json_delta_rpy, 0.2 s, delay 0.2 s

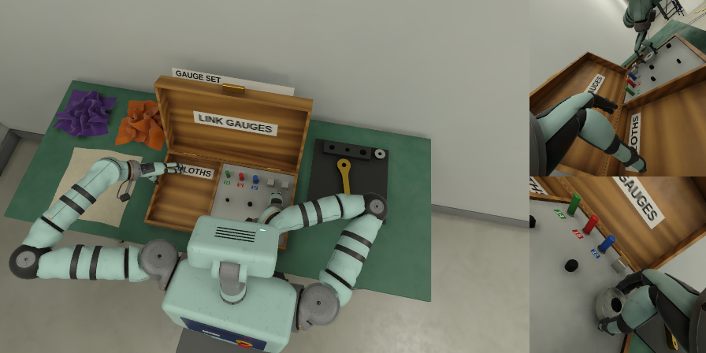R 382 -40 61, -2 -3 -100, 100 6 -2, 49, tips 12 8 105, 17 69 105, 3 70 106. L 381 330 127, 15 -21 -97, -57 78 -26, 81, tips 13 10 103, 18 -89 104, 3 -90 105. Base. Camera 96 -82 1107, 35 9 -93, 25 -97 0

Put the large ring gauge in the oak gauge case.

{"right": {"position": {"x": -0.3, "y": 0.6, "z": -2.5}, "grip": 0.42, "thumb": {"thumb_x": 0.9, "thumb_y": 0.1, "thumb_z": 0.0}}}
